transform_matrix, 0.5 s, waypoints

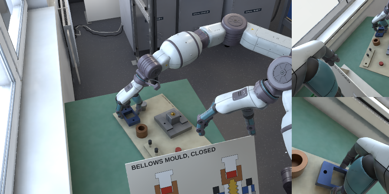R 983 -69 39, -1 0 -100, 90 43 -1, 33, tips 22 21 153, 21 94 155, 9 54 85. L 604 273 343, 0 0 -100, -100 0 0, 119, tips 21 14 152, 30 -130 154, 6 -130 154. Camera 728 901 998, 13 -75 -65, -99 -14 -4
right matrix: -0.427 0.904 -0.010 0.983 0.904 0.427 0.000 -0.069 0.004 -0.009 -1.000 0.039; gripper: 0.033; thumb: 0.022 0.021 0.153; index: 0.021 0.094 0.155; middle: 0.009 0.054 0.085
left matrix: 0.000 -1.000 -0.002 0.604 -1.000 0.000 0.000 0.273 0.000 0.002 -1.000 0.343; gripper: 0.119; thumb: 0.021 0.014 0.152; index: 0.030 -0.130 0.154; middle: 0.006 -0.130 0.154

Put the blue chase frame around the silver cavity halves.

right matrix: -0.077 0.997 -0.005 0.935 0.997 0.077 -0.003 -0.064 -0.002 -0.005 -1.000 0.105; gripper: 0.018; thumb: 0.023 0.045 0.148; index: 0.025 0.069 0.150; middle: 0.009 0.055 0.080
left matrix: 0.000 -1.000 -0.001 0.602 -1.000 0.000 0.000 0.273 0.000 0.001 -1.000 0.343
